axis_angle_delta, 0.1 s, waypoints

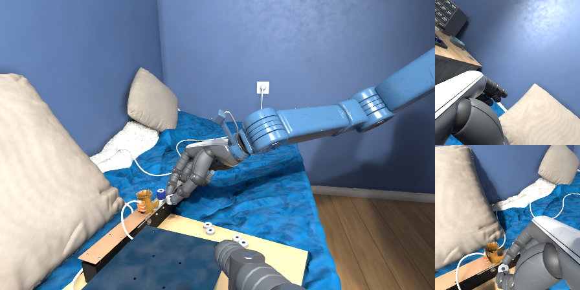R 890 -132 125, 53 42 -74, 62 -78 1, 7, tips 21 46 176, 22 86 178, 9 63 90, -14 59 81, -31 59 73. L 740 319 311, 76 -62 -18, -64 -75 -13, 136, tips 21 15 175, 30 -148 177, 6 -149 178, -18 -150 173, -40 -147 146. Camera 666 418 447, 19 -93 -32, -98 -19 -2

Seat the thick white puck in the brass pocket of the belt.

right position: 2.1 -1.9 3.2; rotation: 0.97 -0.05 0.23 0.9; gripper: 0.0; thumb: 0.0 0.8 -0.2; index: 0.1 -0.7 -0.2; middle: 0.0 0.1 -0.2; ring: -0.1 0.1 -0.2; little: 0.0 0.1 -0.1
left position: 0.0 0.0 0.0; rotation: 0.84 -0.48 0.27 0.1
